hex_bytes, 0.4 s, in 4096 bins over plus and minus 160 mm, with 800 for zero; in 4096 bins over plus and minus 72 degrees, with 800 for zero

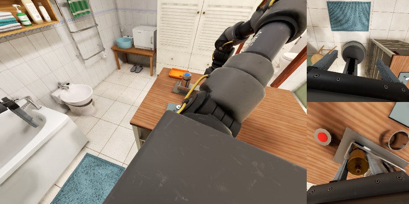R 359 453 586, 0 100 0, -95 0 -31, 50. L -354 258 121, 0 100 0, 52 0 86, 110. Base. Head -59 46. Camera 542, 0 72 70, 100 0 0

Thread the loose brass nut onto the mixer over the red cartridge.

7F78058068017FFD29A27800800800800800800000800800800800800
